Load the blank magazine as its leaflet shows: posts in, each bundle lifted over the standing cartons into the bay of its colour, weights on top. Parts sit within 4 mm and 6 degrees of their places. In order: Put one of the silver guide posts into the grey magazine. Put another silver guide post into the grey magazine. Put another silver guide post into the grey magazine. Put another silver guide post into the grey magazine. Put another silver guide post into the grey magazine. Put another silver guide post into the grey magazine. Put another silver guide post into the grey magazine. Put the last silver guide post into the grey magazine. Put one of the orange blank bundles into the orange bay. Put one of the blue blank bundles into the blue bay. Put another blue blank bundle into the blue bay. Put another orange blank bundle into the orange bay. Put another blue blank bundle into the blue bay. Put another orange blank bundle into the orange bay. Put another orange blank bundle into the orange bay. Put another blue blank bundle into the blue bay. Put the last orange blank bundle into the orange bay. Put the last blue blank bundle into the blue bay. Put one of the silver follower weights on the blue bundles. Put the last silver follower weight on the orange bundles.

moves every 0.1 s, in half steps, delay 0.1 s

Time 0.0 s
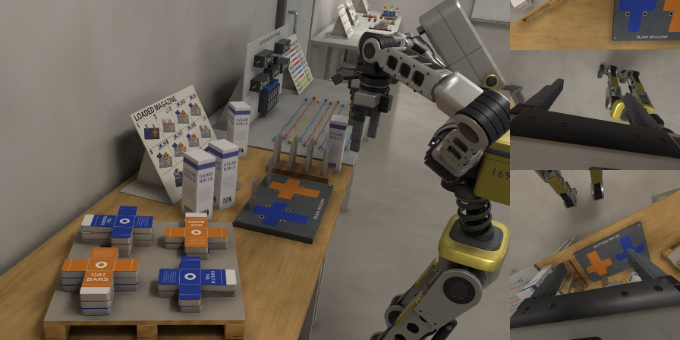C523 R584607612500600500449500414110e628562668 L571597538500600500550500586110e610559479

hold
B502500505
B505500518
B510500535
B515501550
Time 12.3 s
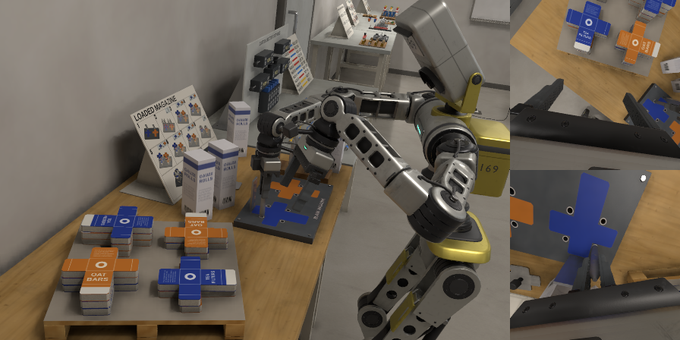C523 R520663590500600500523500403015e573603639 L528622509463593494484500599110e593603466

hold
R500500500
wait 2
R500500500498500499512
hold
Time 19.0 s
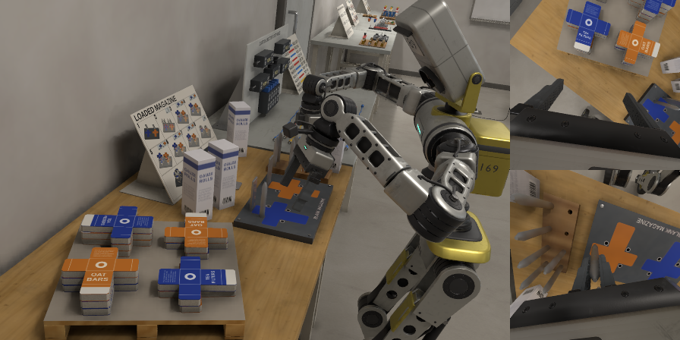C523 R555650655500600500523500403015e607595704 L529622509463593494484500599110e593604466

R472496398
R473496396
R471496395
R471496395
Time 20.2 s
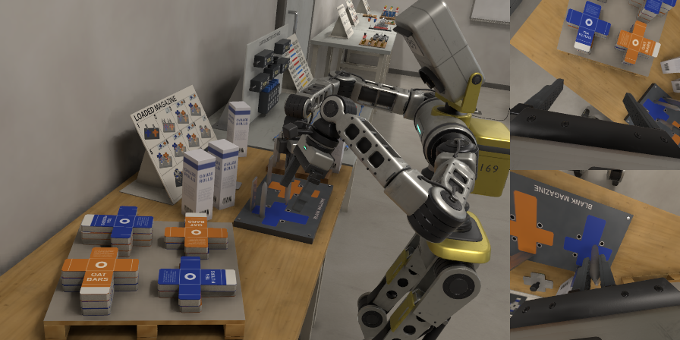C523 R536650590501600500523500403015e574594651 L528622509463593494484500599110e593603466

R496536488
R499532497
R500524500
hold
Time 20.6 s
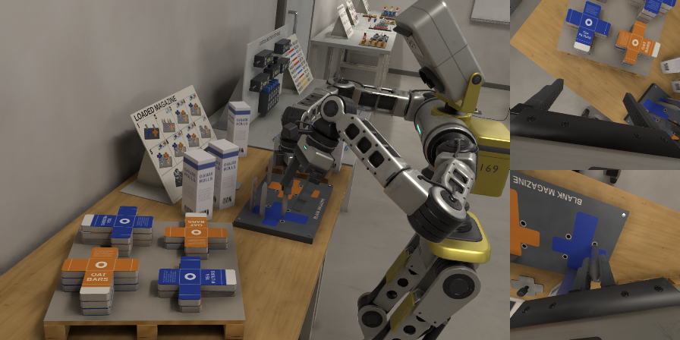C523 R535657586500600500523500403015e573598647 L528622509463593494484500599110e593603466

R500504500
R500500500
hold
hold
R500504500
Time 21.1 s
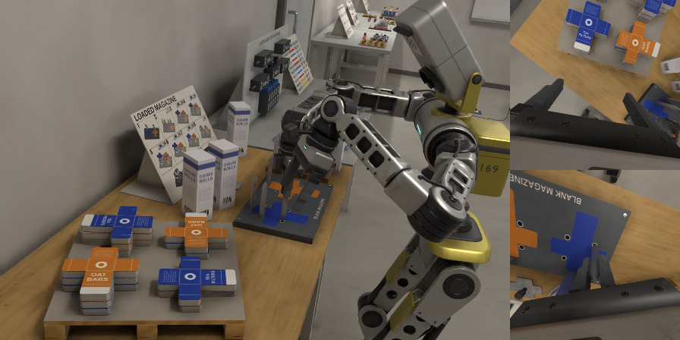C523 R535659586500600500523500403015e573598647 L528622509463593494484500599110e593603466

R500508500
R500510500
R500510500
R500510500
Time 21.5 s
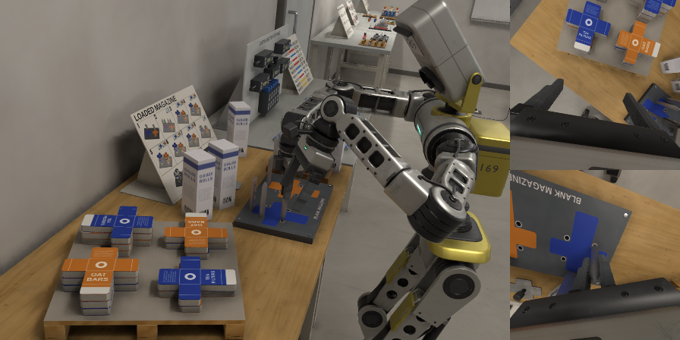C523 R535660586500600500523500403015e573599647 L528622509463593494484500599110e593603466

R500510500
R500512500
R500512500
R500510500
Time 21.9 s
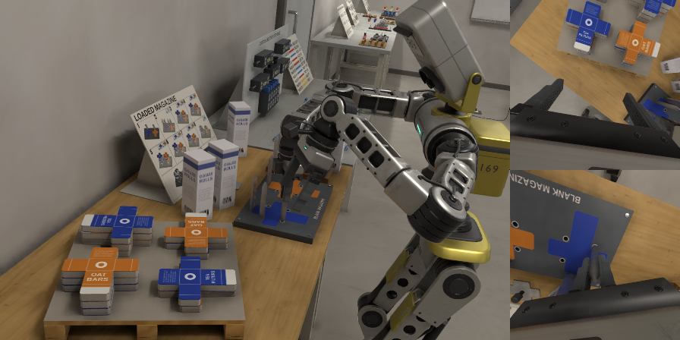C523 R535663586500600500523500403015e573601647 L528622509463593494484500599110e593603466

R500508500
R500506500
hold
hold
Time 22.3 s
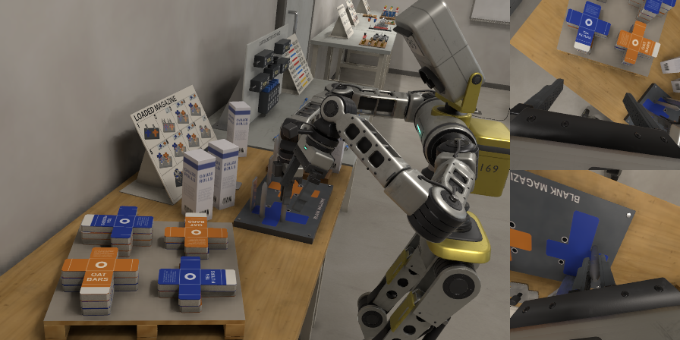C523 R535665586500600500523500403015e573602647 L528622509463593494484500599110e593603466

R500500500500500500512
hold
hold
hold
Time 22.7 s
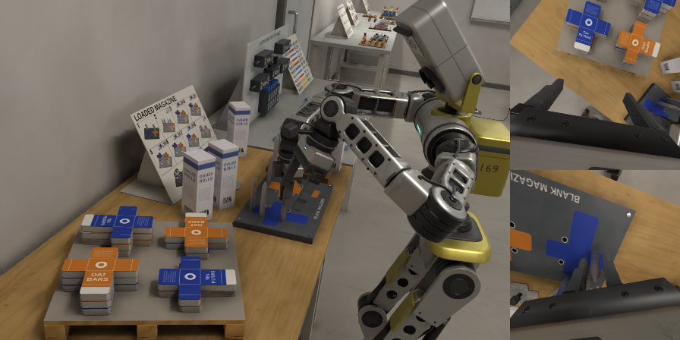C523 R535665586500600500523500403027e573602647 L528622509463593494484500599110e593603466

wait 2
R500484500
R502464501
R499440504
R501424510500504500509
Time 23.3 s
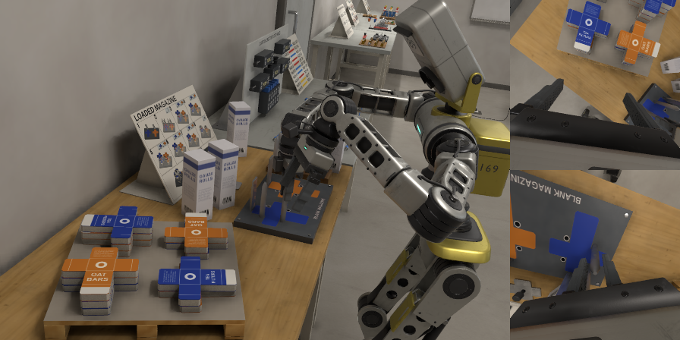C523 R535659586500600500523500403027e573600647 L528622509463593494484500599110e593603466

R504426527500510500500
R506436549500516500500
R508446575501522498500
R511456593501528498500
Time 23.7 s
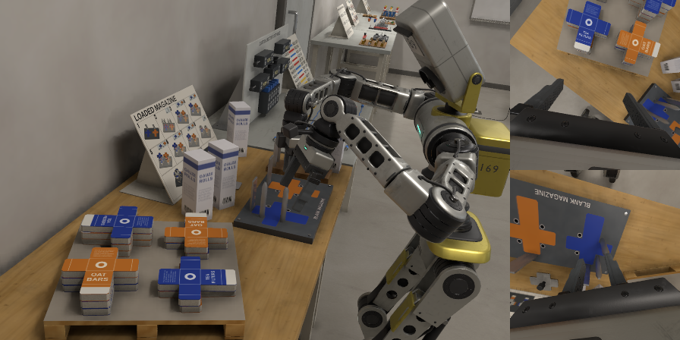C523 R536644594500600500514500401036e574592653 L528622509463593494484500599110e593603466

R512470601500532500500
R514480607500534500500
R512490609501534498500
R511498610501534498500e547494581
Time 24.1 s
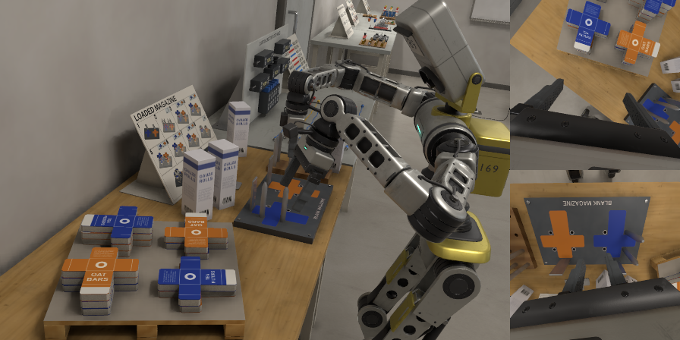C523 R539638617500600500489500401036e581588672 L528622509463593494484500599110e593603466

R513502611501534498500
R514500610500534500500
R514500610500534500500
R513500611501532498500
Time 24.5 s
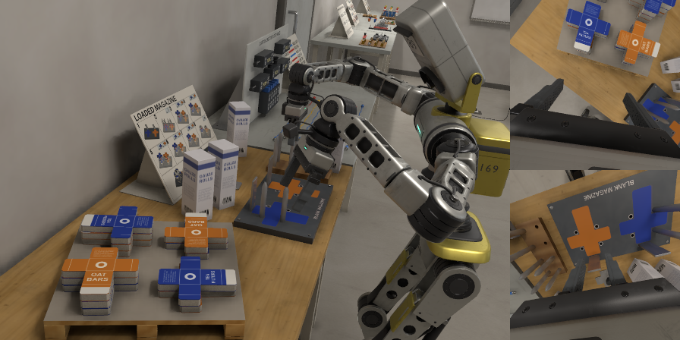C523 R542638641500600500464499407036e592588689 L528622509463593494484500599110e593603466

R511500610501532498500
R512500609500534500500
R514500607502534501500
R512502601503530499500e548504532
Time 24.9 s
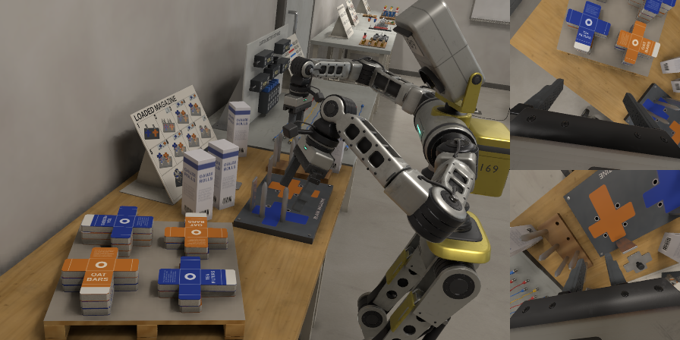C523 R545638665500600499442499419036e605590701 L528622509463593494484500599110e593603466

R509510585501526498500e540502524
R508520565500520500500
R505534539500512500500
R501542520500506500500
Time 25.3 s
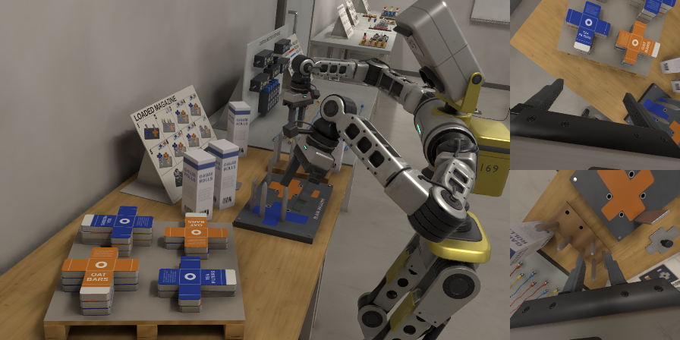C523 R547641682500600500428500431036e614592707 L528622509463593494484500599110e593603466

R498536506
R499526502
R501516498
hold
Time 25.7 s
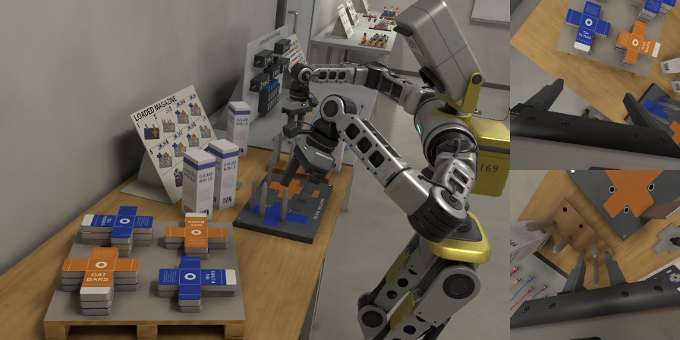C523 R547648683500600500427500432036e615595708 L528622509463593494484500599110e593603466

R500500500
hold
R500502500
R500518500
R500538500
R500556500
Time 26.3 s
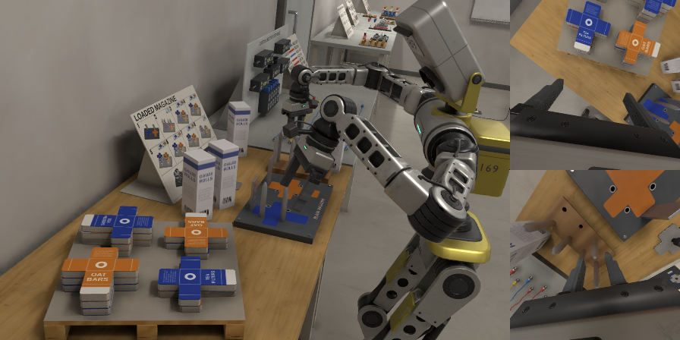C523 R547650683500600500427500432036e615596708 L529622509463593494484500599110e593603466

R500564500
R501554498
R500536500
R500518500
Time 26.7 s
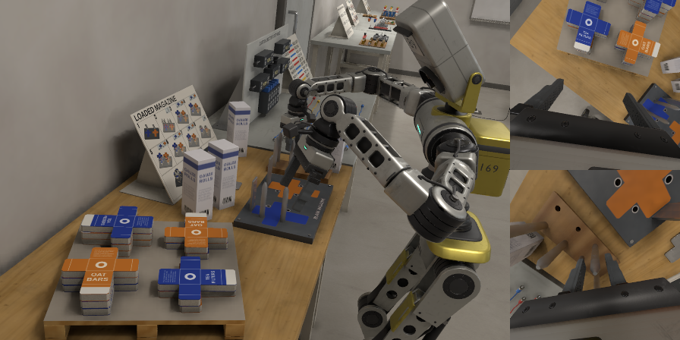C523 R547662683500600500427500432036e615600708 L528622509463593494484500599110e593603466

hold
hold
R500500500500500500464
hold
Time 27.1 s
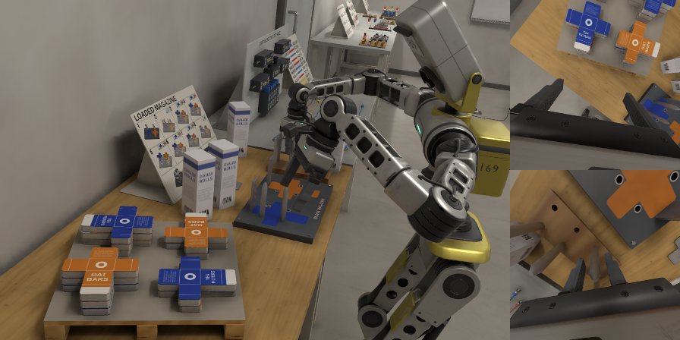C523 R547665683500600500427500432036e614601708 L528622509463593494484500599110e593603466

hold
hold
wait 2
R500482500
R501464498
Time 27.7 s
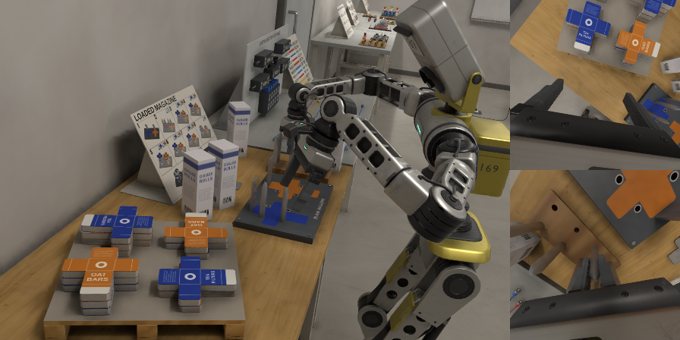C523 R547665683500600500427500432015e614601708 L528622509463593494484500599110e593603466

R498446492
R495440482
R487452458e472476484
R482472433e459480475
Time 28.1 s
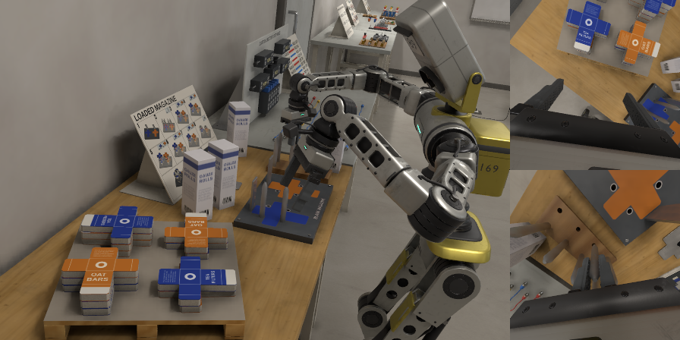C523 R547654681500600500427500432015e614598708 L529622509463593494484500599110e593603466

R474486411e448484466
R472494398
R468496393
R469496391
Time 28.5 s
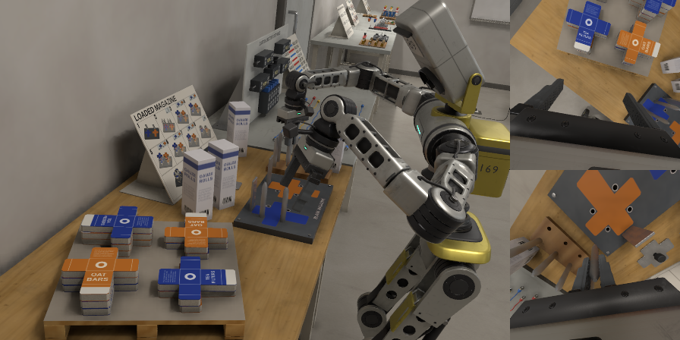C523 R542650663500600500427500432015e603594701 L528622509463593494484500599110e593604466

R469496391
R470496392
R470496392
R469494394
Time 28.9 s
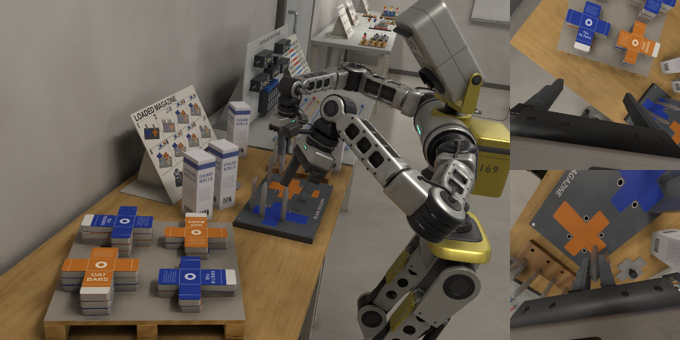C523 R535649640501600500427500432015e589593687 L528622509463593494484500599110e593604466

R470494396
R473498403
R478510421
R483522441
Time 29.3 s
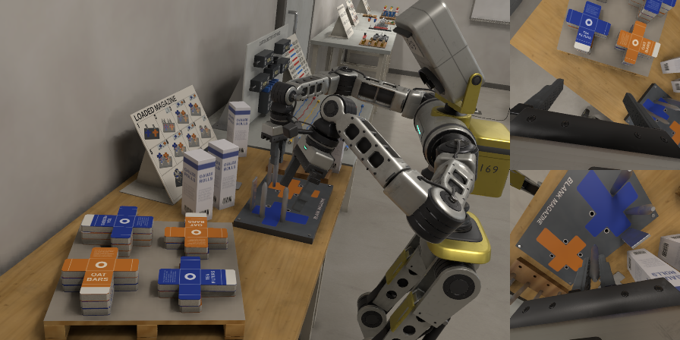C523 R528649617501600500427500432015e578593668 L528622509463593494484500599110e593604466

R489532466
R494538484
R498534496
R500526500
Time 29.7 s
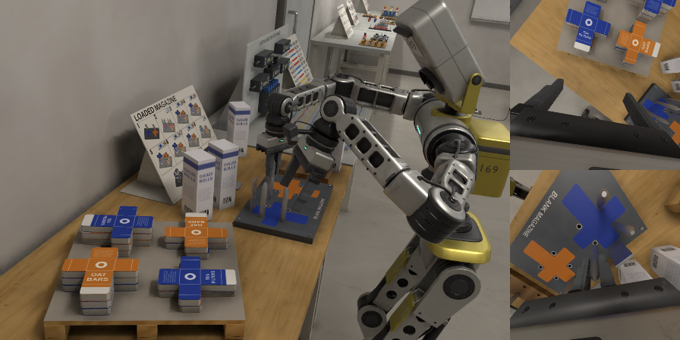C523 R525655608500600500427500432015e575597660 L528622509463593494484500599110e593604466

R502514501
hold
hold
hold
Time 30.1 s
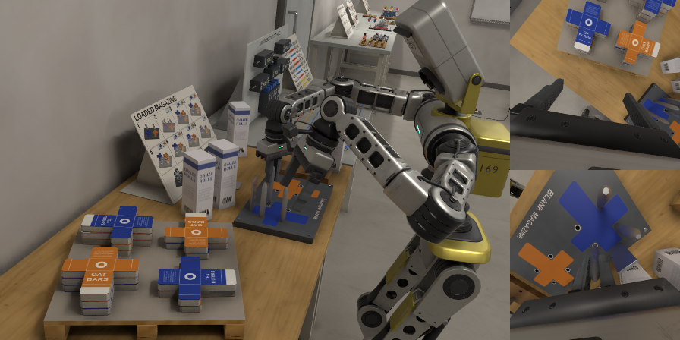C523 R525659608500600500427500432015e575599660 L528622509463593494484500599110e593604466

R500500500
R500506500
R500510500
R500510500
R498510499
R500510500
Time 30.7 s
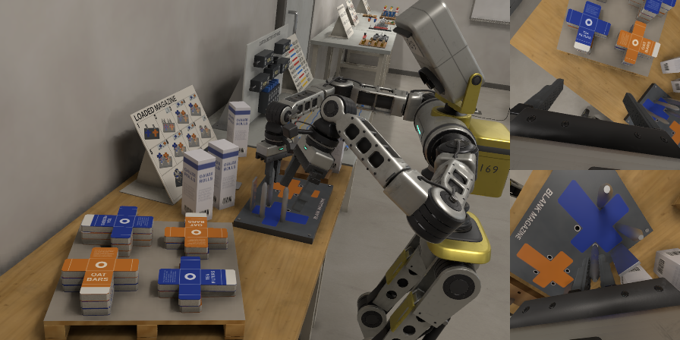C523 R525660608500600500427500432015e575600660 L528622509463593494484500599110e593604466

R500510500
R500510500
R500512500
R500512500
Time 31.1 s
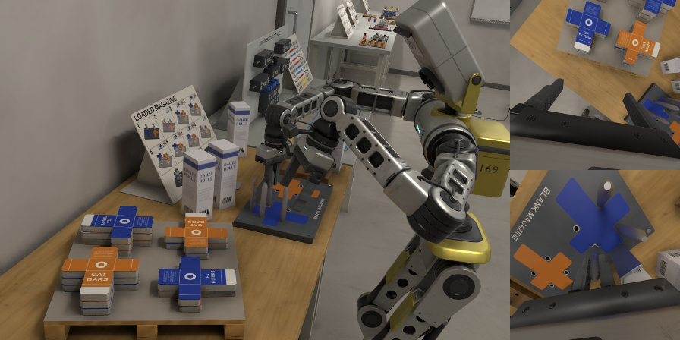C523 R525663608500600500427500432015e575601660 L528622509463593494484500599110e593604466

R500508500
hold
hold
R500500500502500501512
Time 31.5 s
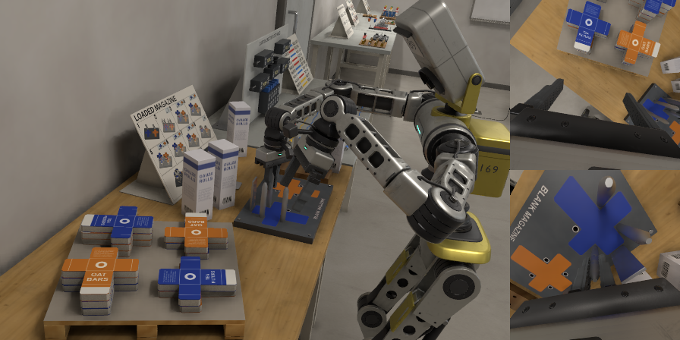C523 R525664608500600500427500432015e575602660 L528622509463593494484500599110e593604466

hold
hold
hold
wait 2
R500482500
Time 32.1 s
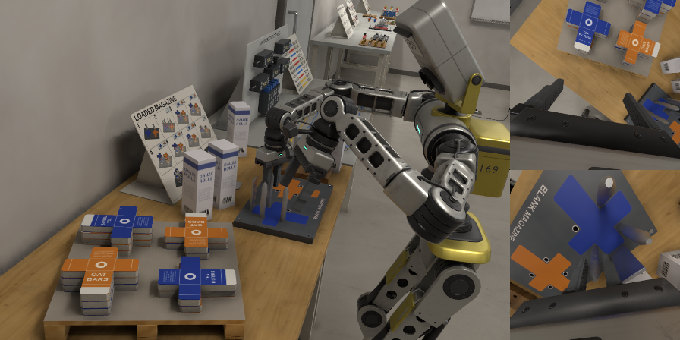C523 R525664608500600500427500432027e575602660 L528622509463593494484500599110e593604466

R500462500e502472501
R501438503
R502422511501500498509
R503424528
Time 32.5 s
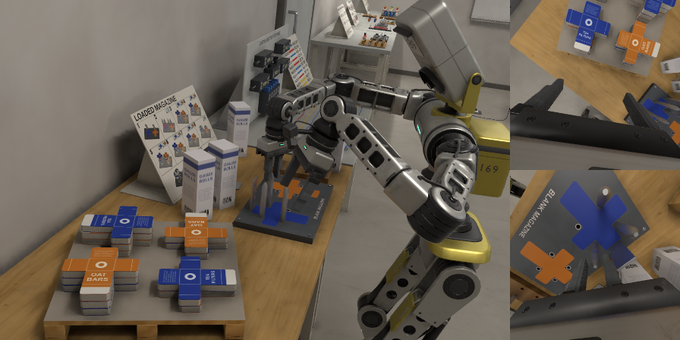C523 R525654609500600501427500431027e575597660 L528622509463593494484500599110e593604466

R504436548
R507448574
R508458594
R509472606
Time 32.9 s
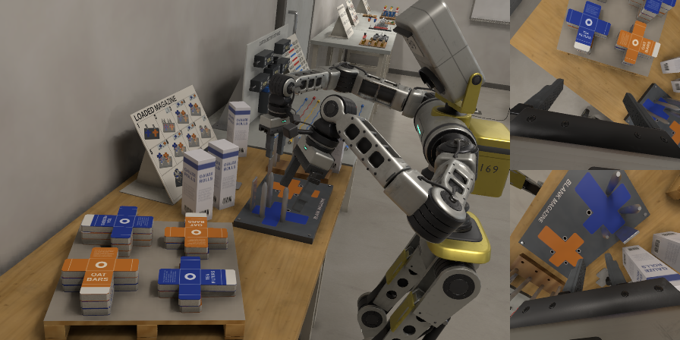C523 R527641621500600501427500432036e579590668 L528622509463593494484500599110e593604466

R509484611
R509492614
R510496612500500500500
R510500612
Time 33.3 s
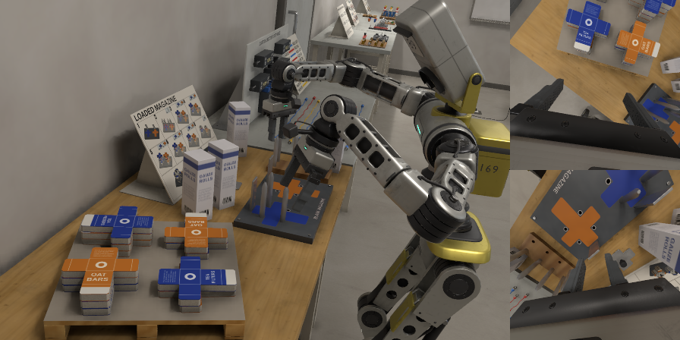C523 R529638646500600500427500432036e587589684 L528622509463593494484500599110e593604466

R510500612
R509500611
R509500606e535502535
R508502594e530498527
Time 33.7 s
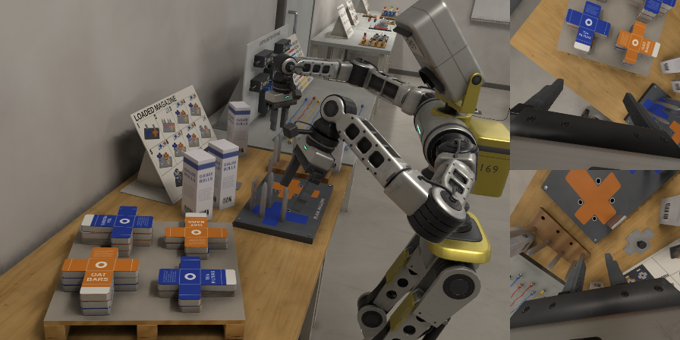C523 R531638670500600500427500431036e597590695 L528622509463593494484500599110e593604466

R506502578
R505508558
R505518539
R503534521
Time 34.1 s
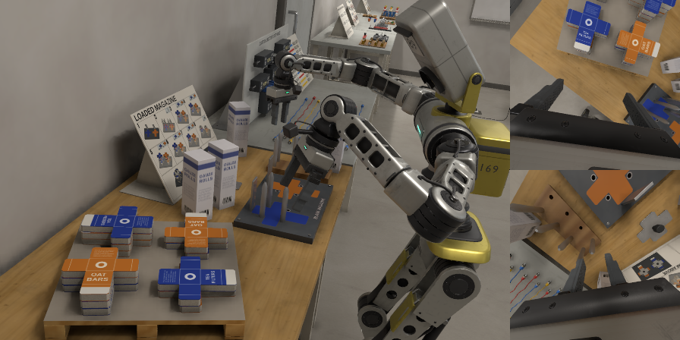C523 R533639686500600500427500431036e603591700 L529622509463593494484500599110e593603466

R501542510
R498540503
R500528500
R501514498
